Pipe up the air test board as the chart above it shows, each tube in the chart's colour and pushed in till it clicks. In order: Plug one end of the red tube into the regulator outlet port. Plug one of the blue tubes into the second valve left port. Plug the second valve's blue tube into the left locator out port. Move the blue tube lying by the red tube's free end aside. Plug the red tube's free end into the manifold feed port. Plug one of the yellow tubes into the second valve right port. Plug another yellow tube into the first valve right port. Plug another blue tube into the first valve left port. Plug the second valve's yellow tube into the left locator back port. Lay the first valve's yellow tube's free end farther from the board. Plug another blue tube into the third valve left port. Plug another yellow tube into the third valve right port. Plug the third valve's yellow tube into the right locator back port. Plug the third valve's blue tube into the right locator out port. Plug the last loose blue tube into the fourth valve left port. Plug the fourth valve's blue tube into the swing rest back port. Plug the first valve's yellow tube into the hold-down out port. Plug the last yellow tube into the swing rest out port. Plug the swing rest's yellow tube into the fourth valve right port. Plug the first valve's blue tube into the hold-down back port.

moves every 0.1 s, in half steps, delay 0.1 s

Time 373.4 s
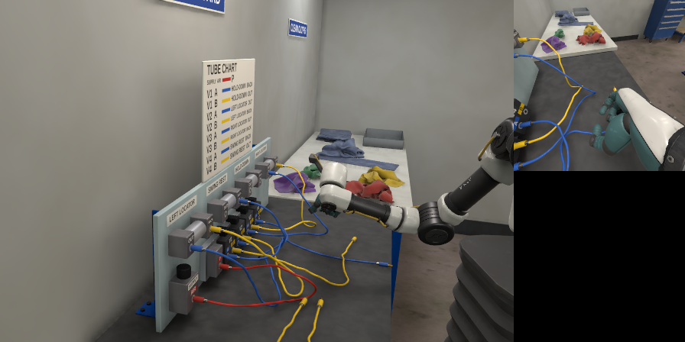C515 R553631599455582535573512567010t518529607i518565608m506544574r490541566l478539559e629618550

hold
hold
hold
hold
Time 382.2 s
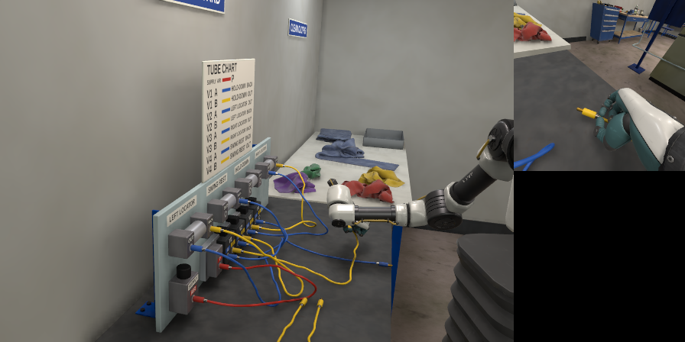C515 R584655623487590541595500530000t517544606i518560608m507545563r490542556l478542551e639612562

R423430467502466501500
R419434470502462501500
R416438473502458501500
R413442474501456503500
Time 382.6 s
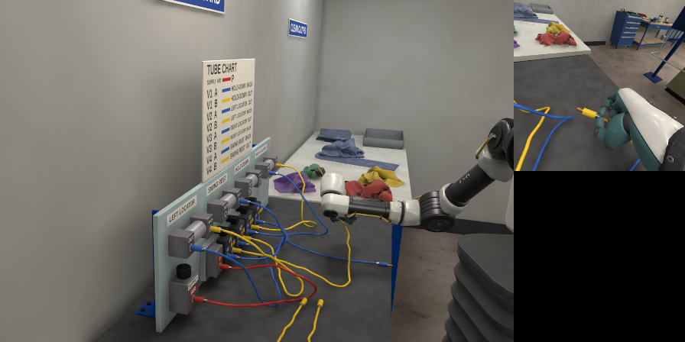C515 R568642617476590537585500553000t517544606i518560608m507545563r490542556l478542551e632613558

R412444476501454503500
R410444475502454501500
R410444475502454501500
R410446475501456503500
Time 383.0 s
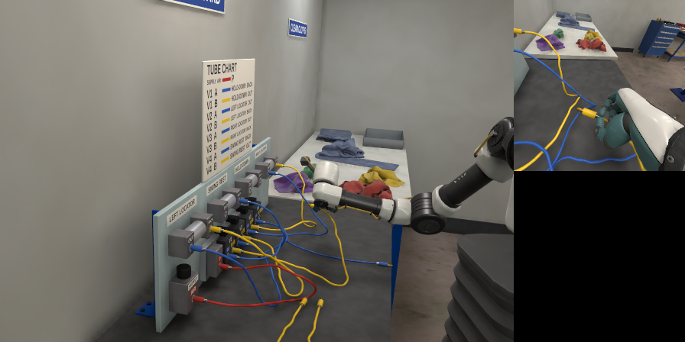C515 R552633613467589530567500574000t517544606i518560608m507545563r490542556l478542551e623613554

R411446473501456503500
R411448473502456501500
R409452474502458501500
R407460478502462501500
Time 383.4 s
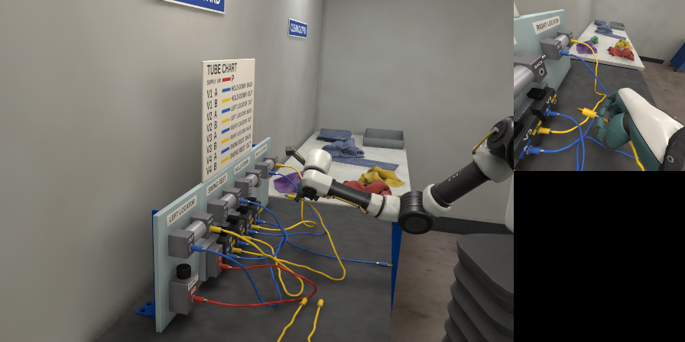C515 R531622607458589517538500592000t517544606i518560608m507545563r490542556l478542551e612609549

R420476488501474503500
R440492497501486503500
R464500501501494503500
R482500501
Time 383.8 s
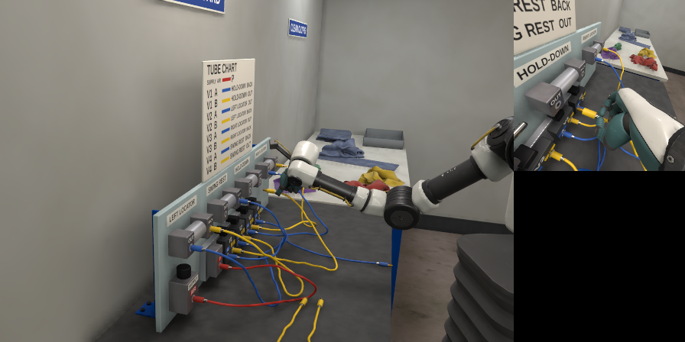C515 R518620605456589512526500596000t517544606i518560608m507545563r490542556l478542551e603605545

R496498500
hold
hold
hold
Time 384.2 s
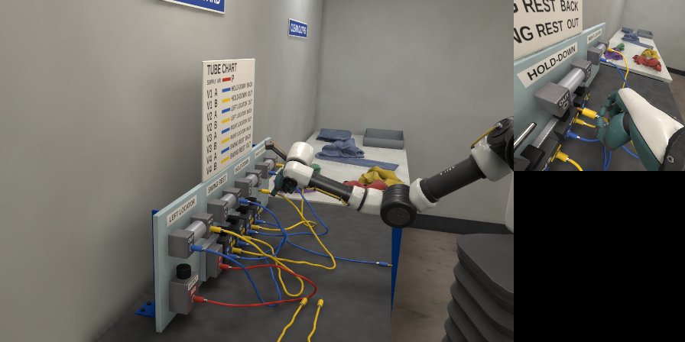C515 R516620606455588512526500597000t517544606i518561608m507545563r490542556l478542551e602604545

hold
hold
R503496497
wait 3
R494496499
R484498502
R479498502
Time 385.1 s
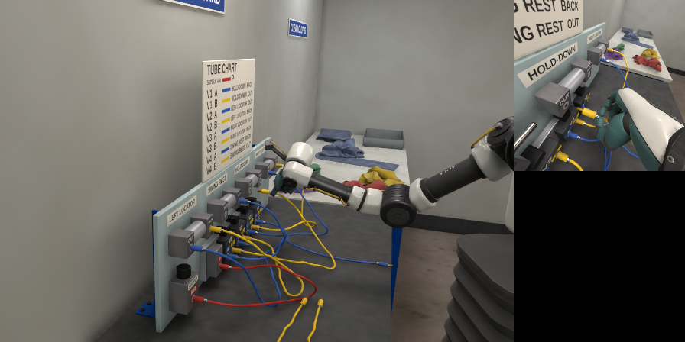C515 R515621606455588512526500597000t517544606i518561608m507545563r490542556l478542551e601603544

R482498501
R486498502
R488496503
R490496502
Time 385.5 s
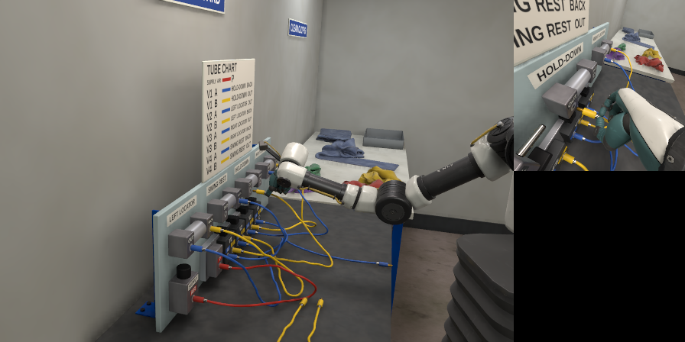C515 R511621607455588512526500597000t517544606i518561608m507545563r490542556l478542551e597601543

R491494500
R494496499
R494494499
R494496499
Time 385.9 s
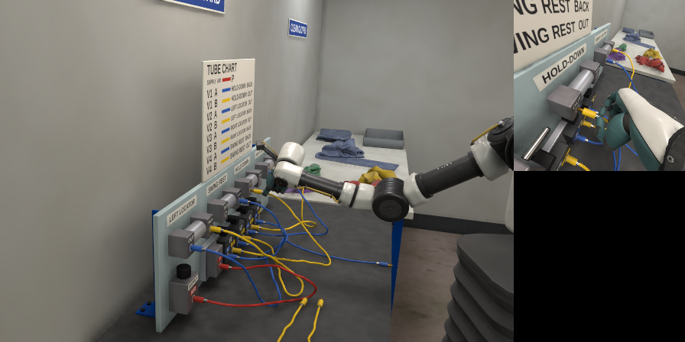C515 R509621607455589512526500597000t517544606i518561608m507545563r490542556l478542551e595599543

hold
hold
R498496499
hold
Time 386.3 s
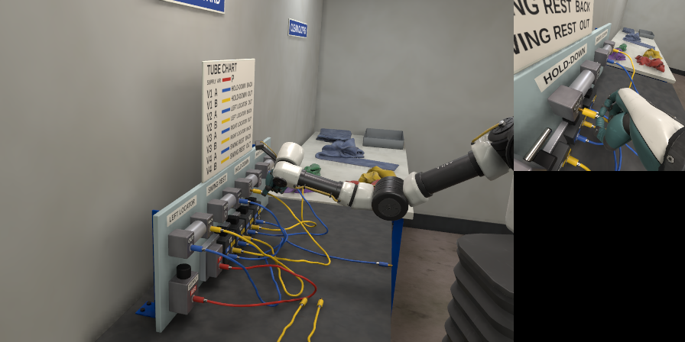C515 R509621608455589512526500596000t517544606i518561608m507545563r490542556l478542551e595598542

hold
R499494497
hold
hold
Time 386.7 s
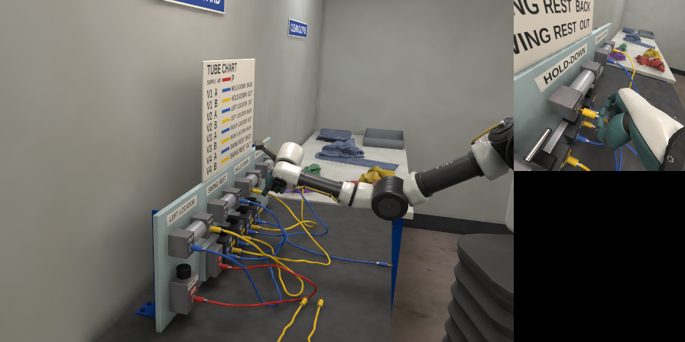C515 R509621608455588512526500596000t517544606i518561608m507545563r490542556l478542551e594598542

R493492497
R484488497
R477488498
R473490501
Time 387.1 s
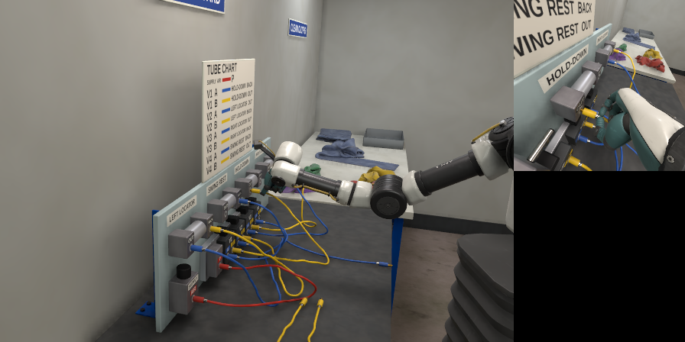C515 R507621608456589513527500596000t517545606i518561608m507545563r490542556l478542551e592596542

R471492500
R473494501
R478496501
R479498502
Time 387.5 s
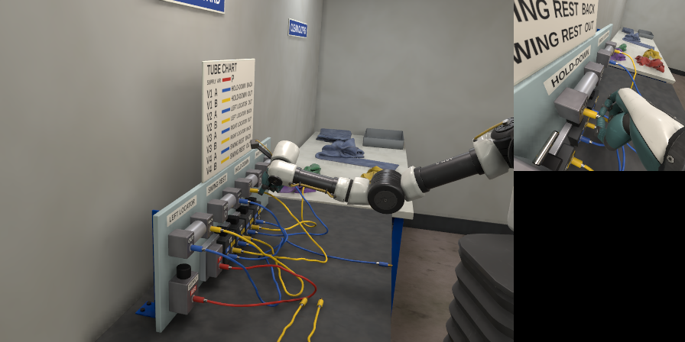C515 R506620608456589513527500596000t516545606i518561608m507545563r490542556l478542551e590593541

R479500503
hold
R488498501
R499496497
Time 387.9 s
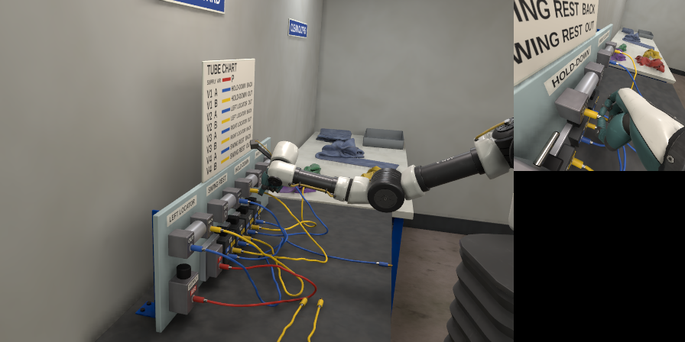C515 R505621608455588513527500596000t515545606i518561608m507545563r490542556l478542551e590593541

R507494494
R513494491
hold
hold
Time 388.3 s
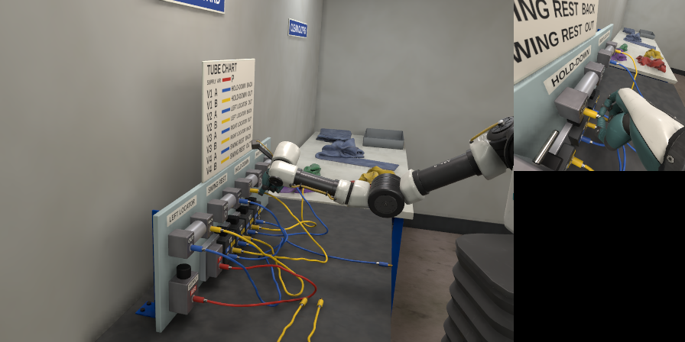C515 R506621608455589512526500597000t515545606i518560608m507545563r490542556l478542551e593596542

hold
hold
Ri505476483r500501499
R508494497500500500500t507522482
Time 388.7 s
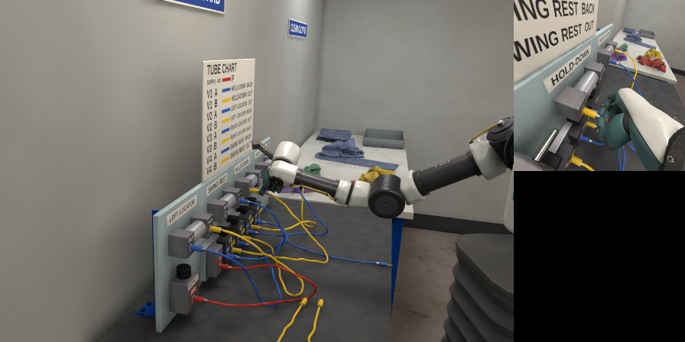C515 R506621608455589512526500597000t515545606i519560608m507545563r490542556l478542551e593596542

Rt506517486i504480487m500500501r500500501l500499501
R506494496t503503495i501491494m500499506r500499504l501498505
Rt502488501i499502499m500499509r500498508l501497506
R503494497t502484501i499505500m500501507r500499505l501498506
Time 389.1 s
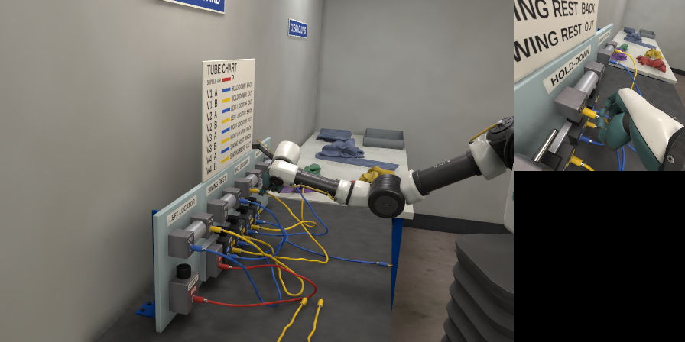C515 R506621608455589512526500597000t517542605i518559607m507544568r490541560l479540555e593596542

Rt501484501i499506500m500501504l500499504
R501494498t500492500m500500502r500500502l500500503
R501494498t500499500i500501500
R503492499m500500501r500500502
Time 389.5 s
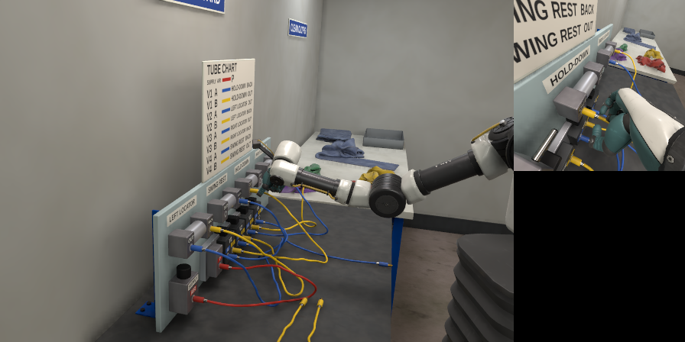C515 R506620608455589512526500597011t518529607i517565608m507544573r490541564l478539559e592596542

R508486497m500500501r500500502
R515474496
R526454486500506500500r500499501
R540438474500514500500
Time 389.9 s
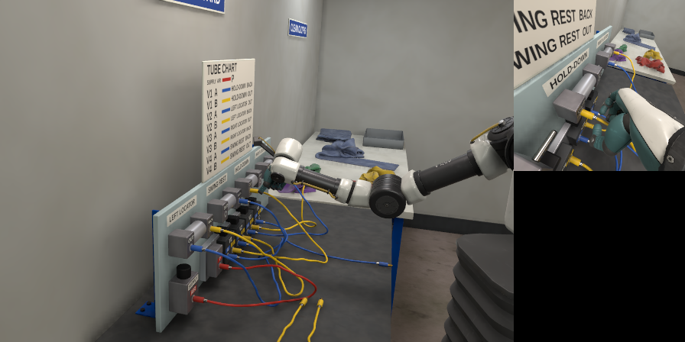C515 R510614606455589513529500596010t517529607i518565608m507544574r490540566l478539559e594597543

R555458446497530503500
R568494419494548504500
R566522413492552503500
R552526429495544502500
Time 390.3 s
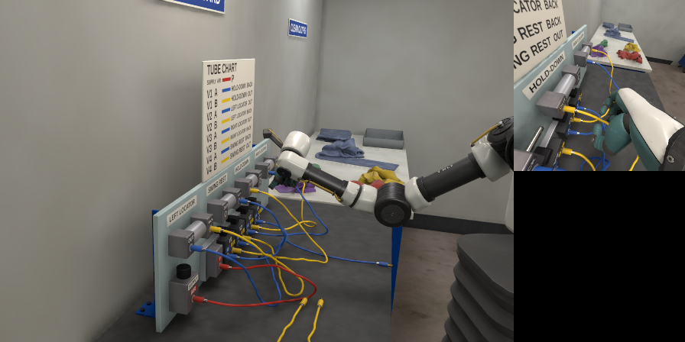C515 R520613594458588522552504586010t517529607i518565608m507544574r490540566l478539559e596604537

R536520455497530503500
R521512474497518501500
R512504488
hold
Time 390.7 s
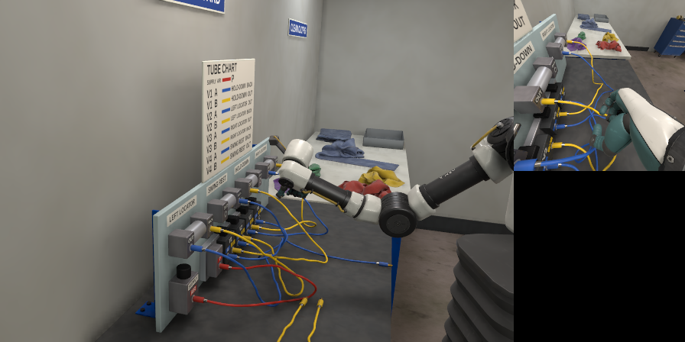C515 R525616589460588526564506577010t517529607i518565608m507544574r490540566l478539559e597606533

hold
hold
B500502499
B501508496
B503517491
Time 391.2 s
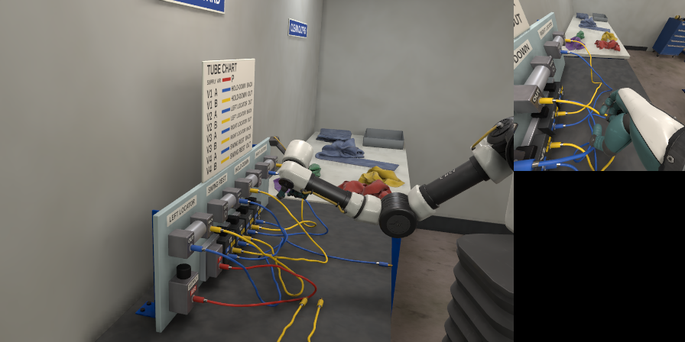C515 R526616588461588526564506577010t517529607i518565608m507544574r490540566l478539559e597606532

B504527485
B506538479
B508547474
B509553471
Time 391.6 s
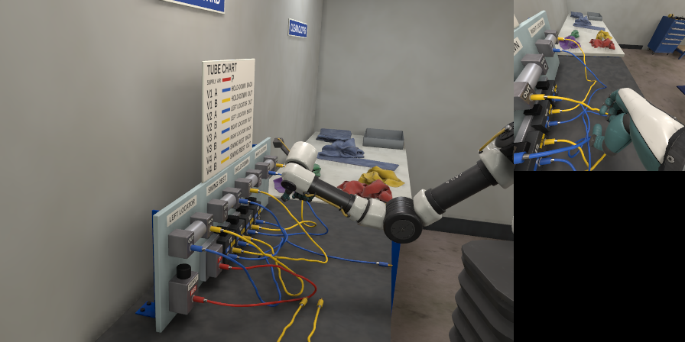C515 R531616580462588528568506573010t517529607i518565608m507544574r490540566l478539559e598606519

B510559468
B511564464
B512567462
B512568462
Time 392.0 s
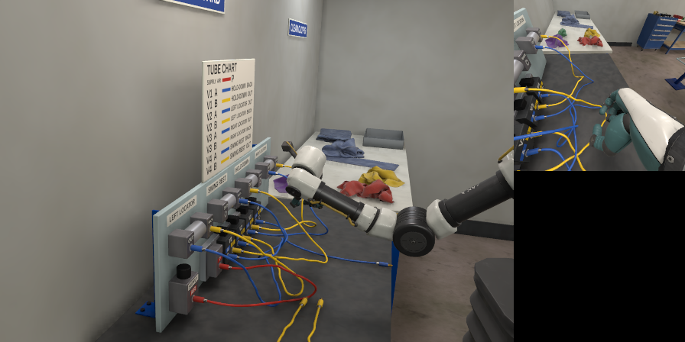C515 R538616566465588532575506565010t517529607i518565608m507544574r490540566l478539559e599606499

B512568462
B512566463
B511562466
B510557469
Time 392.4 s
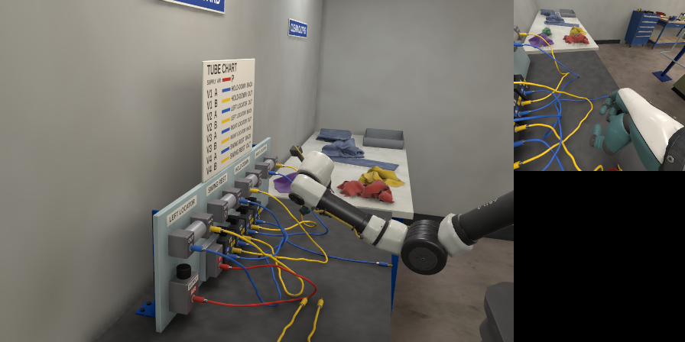C515 R544616548469588536583506556010t517529607i518565608m507544574r490540566l478539559e597606477

B508550472
B507543476
B505533482
B504523487
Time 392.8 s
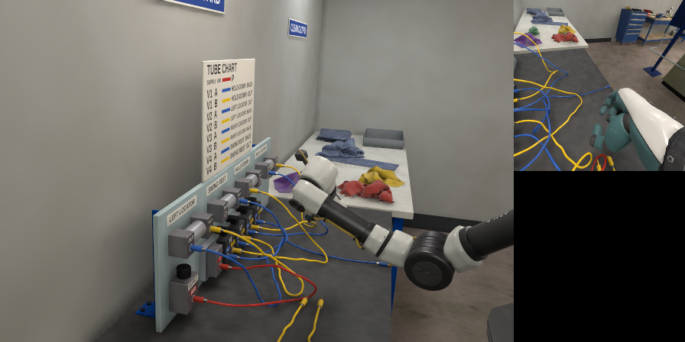C515 R546616538472588538586506550010t517529607i518565608m507544574r490540566l478539559e595606463

B502513493
hold
hold
hold
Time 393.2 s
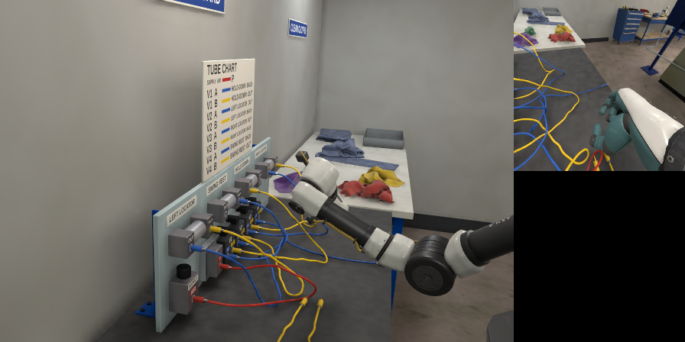C515 R546616538472588538587506550010t517529607i518565608m507544574r490540566l478539559e594606461

hold
hold
hold
hold
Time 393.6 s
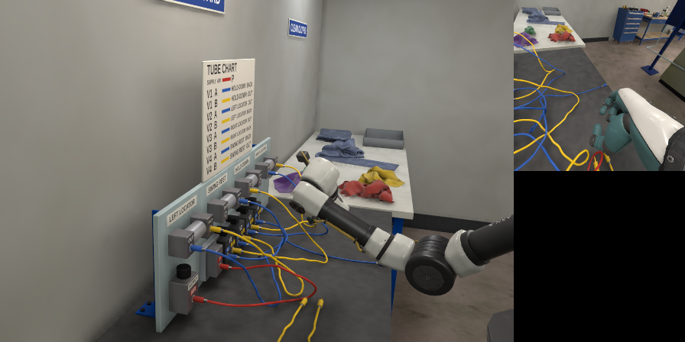C515 R546616537472588538587506550010t517529607i518565608m507544574r490540566l478539559e594606460

hold
hold
R504516477501504498500
R505540454499510497500
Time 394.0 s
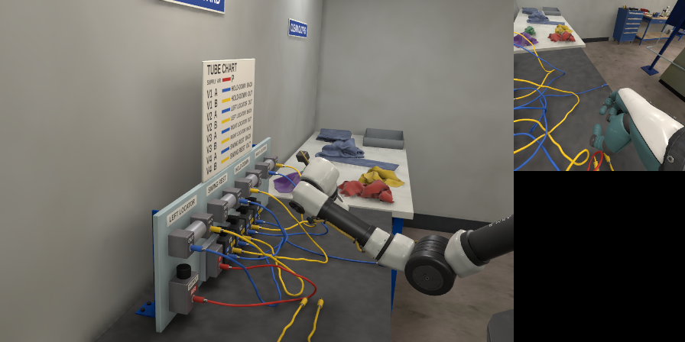C515 R547619535473588539587505548010t517529607i518565608m507544574r490540566l478539559e594607460

R507564431500514496500
R508574420501516494500
R509586418499516493500
R508592425498516495500
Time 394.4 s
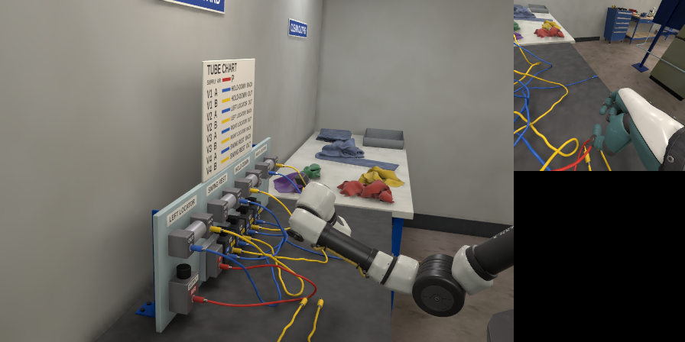C515 R548632522480589541592502540010t517529607i518565608m507544574r490540566l478539559e596615449

R505602436500514496500
R503604451500510496500
R502588470
R502566486
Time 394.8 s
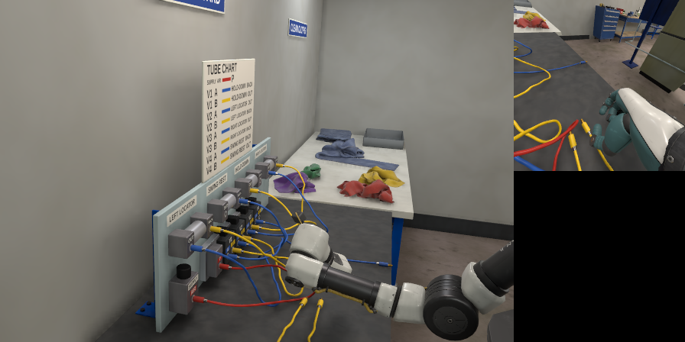C515 R549652513486590542594500533010t517529607i518565608m507544574r490540566l478539559e597619440

R503540493
R502522496
hold
hold
